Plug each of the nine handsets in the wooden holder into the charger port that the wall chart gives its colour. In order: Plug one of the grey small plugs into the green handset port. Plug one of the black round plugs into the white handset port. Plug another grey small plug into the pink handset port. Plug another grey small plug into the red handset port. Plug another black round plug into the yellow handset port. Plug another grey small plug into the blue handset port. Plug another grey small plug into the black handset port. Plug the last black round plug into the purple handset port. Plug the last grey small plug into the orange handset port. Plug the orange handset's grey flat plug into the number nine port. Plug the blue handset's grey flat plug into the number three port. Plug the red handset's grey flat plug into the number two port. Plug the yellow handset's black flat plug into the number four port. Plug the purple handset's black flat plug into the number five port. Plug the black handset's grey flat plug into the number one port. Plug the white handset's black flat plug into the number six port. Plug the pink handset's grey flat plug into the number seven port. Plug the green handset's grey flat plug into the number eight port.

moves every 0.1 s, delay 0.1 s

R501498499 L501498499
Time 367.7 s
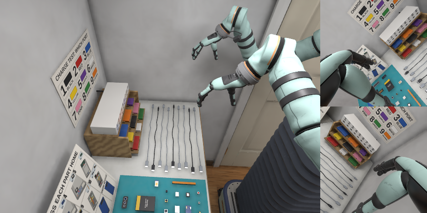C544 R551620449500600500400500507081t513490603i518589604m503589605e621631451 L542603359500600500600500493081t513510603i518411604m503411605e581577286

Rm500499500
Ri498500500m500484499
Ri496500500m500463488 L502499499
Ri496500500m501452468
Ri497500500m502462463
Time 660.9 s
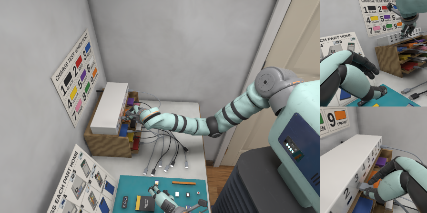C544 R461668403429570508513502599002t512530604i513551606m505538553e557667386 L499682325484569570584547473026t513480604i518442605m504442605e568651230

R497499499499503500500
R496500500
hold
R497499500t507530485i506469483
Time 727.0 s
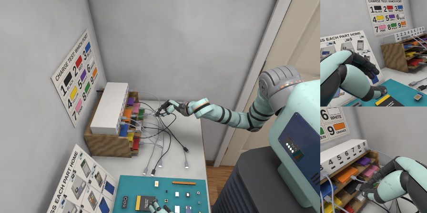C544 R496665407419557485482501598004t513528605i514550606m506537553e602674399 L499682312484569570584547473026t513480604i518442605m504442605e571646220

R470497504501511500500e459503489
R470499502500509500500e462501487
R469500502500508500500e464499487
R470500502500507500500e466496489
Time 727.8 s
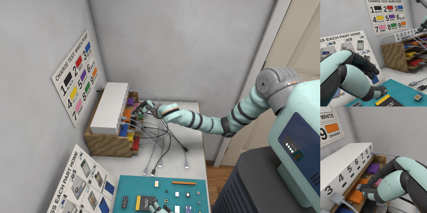C544 R471667410419558503505501600004t513528605i514550606m506537553e573673391 L499682312484569570584547473026t513480604i518442605m504442605e571646220

R487504501499502501500
R490502500499501501500
R494501500499501500500t501507498i500493498
R497500500t500505498i500495498m500500501
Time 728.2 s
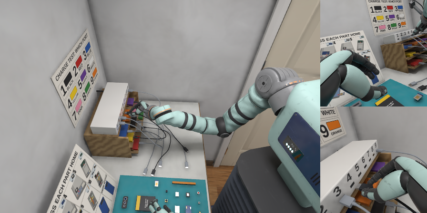C544 R466669411418558504507503600004t514528605i514550606m506537553e569671390 L499682312484569570584547473026t513480604i518442605m504442605e571646220

Rm500500502
R501499500m500500503
hold
hold
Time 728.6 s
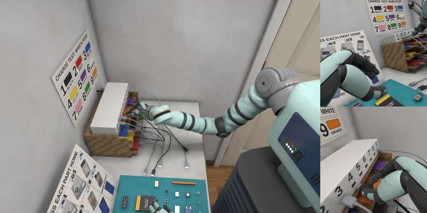C544 R465669411418558504507503600004t514527605i513551606m506537556e569671390 L499682312484569570584547473026t513480604i518442605m504442605e571646220

hold
L501495501
R500498500502500500500 L501490502
R499498500503500500500 L501485504
R499498500503499500500 L501482505
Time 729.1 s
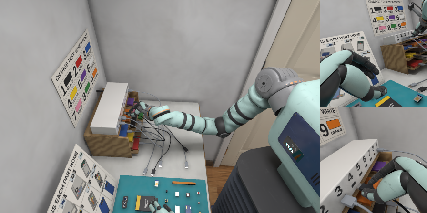C544 R465669411418558505507501600004t514527605i513551606m506537556e568671391 L499679313484569570584547473026t513480604i518442605m504442605e570645220

R500498500503499500500 L501480506
R500498500503500500500 L502480506
R500497500504500500500 L502480505
R500497499504499500500 L501480505
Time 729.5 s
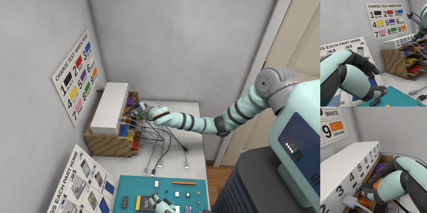C544 R464669411419558507507497600004t514527605i513551606m506537556e568671391 L499671316484569570584547473026t513480604i518442605m504442605e568641219

R500498499 L501484505
R500498500502500500500 L501489503
L501493501
hold
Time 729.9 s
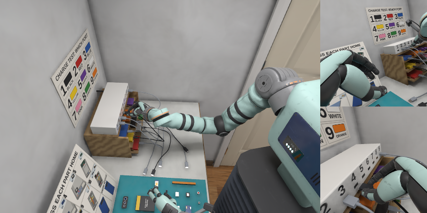C544 R464669411419557509506493600004t514527605i513551606m506537556e568671392 L499666317484569570584547473026t513480604i518442605m504442605e566639219

hold
hold
R500499500
R499499500501500500500t499506499i501494499m500499501
R499499499
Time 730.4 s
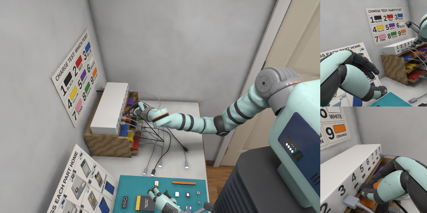C544 R464669411419557509506492599004t514527605i513551606m506537556e568670392 L499665317484569570584547473026t513480604i518442605m504442605e566639219

R499499499
R499498500
R499498500
R498498500
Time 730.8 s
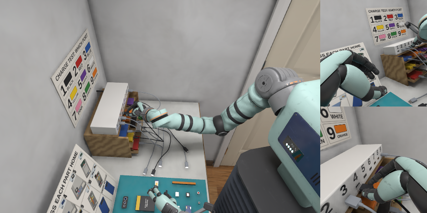C544 R463669411419557510506492599004t513528605i513551606m506536557e567670392 L499665317484569570584547473026t513480604i518442605m504442605e566639219

R497498500
R501499500
Rt502506498i501492497
Ri501493498m500501499
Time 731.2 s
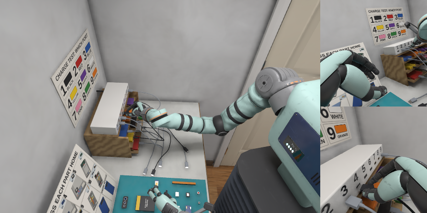C544 R463669411419557510506492599003t513528605i513550606m506536557e567670392 L499665317484569570584547473026t513480604i518442605m504442605e566639219

hold
Rt501507498
hold
Rt500505499i501495499
